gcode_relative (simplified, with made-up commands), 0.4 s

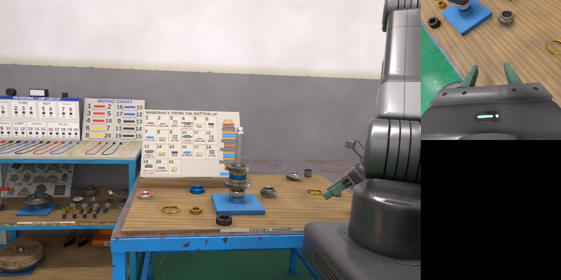R 438 -74 96, 43 58 -69, 80 -60 1, 59. Base. Camera -460 409 403, 98 -10 -16, -10 -99 3

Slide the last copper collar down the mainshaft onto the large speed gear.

G91 G1 X2.3 Y-88.5 Z-12.6
